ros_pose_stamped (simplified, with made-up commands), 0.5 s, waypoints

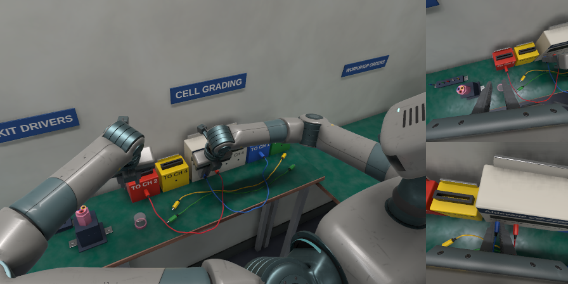R 645 95 50, 42 0 -91, 0 -100 0, 13. L 556 374 211, 47 -5 -88, -10 -99 0, 29. Camera -83 455 820, 70 -38 -61, -46 -89 3
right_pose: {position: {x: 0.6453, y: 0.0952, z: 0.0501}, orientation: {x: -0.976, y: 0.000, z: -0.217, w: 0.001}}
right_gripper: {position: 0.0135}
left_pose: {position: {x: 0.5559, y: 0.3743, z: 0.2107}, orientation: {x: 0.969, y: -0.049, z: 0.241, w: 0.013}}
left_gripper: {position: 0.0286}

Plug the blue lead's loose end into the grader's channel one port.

right_pose: {position: {x: 0.6570, y: 0.0956, z: 0.0499}, orientation: {x: -0.973, y: 0.001, z: -0.232, w: 0.003}}
right_gripper: {position: 0.0001}
left_pose: {position: {x: 0.5571, y: 0.3743, z: 0.2103}, orientation: {x: 0.969, y: -0.044, z: 0.241, w: 0.011}}
